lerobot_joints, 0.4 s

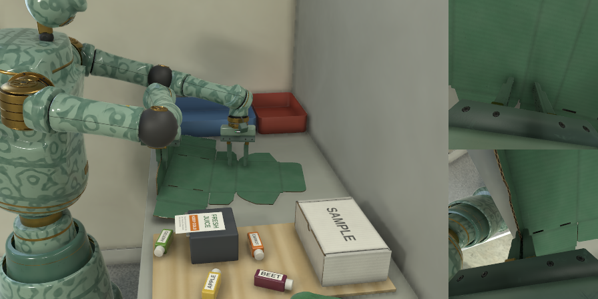R joints 95 20 -96 116 114 -102 47, 385 -35 75, -2 0 -100, 99 -17 -2, 3. L joints 82 9 -75 48 107 -97 -35, 626 75 16, -4 -18 -98, -98 18 0, 40. Torso joints 249. Base. Camera 437 -1324 714, 9 90 -42, 99 -11 -1
{"right_j1.pos": 94.8, "right_j2.pos": 20.4, "right_j3.pos": -96.3, "right_j4.pos": 115.8, "right_j5.pos": 113.5, "right_j6.pos": -102.1, "right_j7.pos": 47.4, "right_grip.pos": 2, "left_j1.pos": 82.1, "left_j2.pos": 9.0, "left_j3.pos": -74.9, "left_j4.pos": 47.8, "left_j5.pos": 107.0, "left_j6.pos": -97.4, "left_j7.pos": -34.6, "left_grip.pos": 36, "t1.pos": 248.9, "forward.pos": 0.0, "left.pos": 0.0, "turn_left.pos": 0.0}

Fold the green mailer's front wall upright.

{"right_j1.pos": 103.0, "right_j2.pos": 21.8, "right_j3.pos": -90.1, "right_j4.pos": 103.7, "right_j5.pos": 134.7, "right_j6.pos": -109.0, "right_j7.pos": 36.9, "right_grip.pos": 0, "left_j1.pos": 81.6, "left_j2.pos": 8.7, "left_j3.pos": -75.0, "left_j4.pos": 47.1, "left_j5.pos": 106.4, "left_j6.pos": -96.6, "left_j7.pos": -35.4, "left_grip.pos": 36, "t1.pos": 247.1, "forward.pos": 0.1, "left.pos": 0.0, "turn_left.pos": 0.0}
